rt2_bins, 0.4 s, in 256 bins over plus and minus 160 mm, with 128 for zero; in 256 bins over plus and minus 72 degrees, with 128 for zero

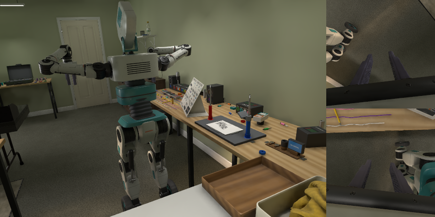R 291 -259 277, -1 0 -100, -97 25 0, 52. L 371 401 336, -1 0 -100, 69 72 0, 45. Base. Camera -1388 497 576, 86 -42 -29, -46 -88 -7

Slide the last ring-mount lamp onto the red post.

0 128 128 128 128 128 128 152 128 128 128 128 128 128 165 152 128 128
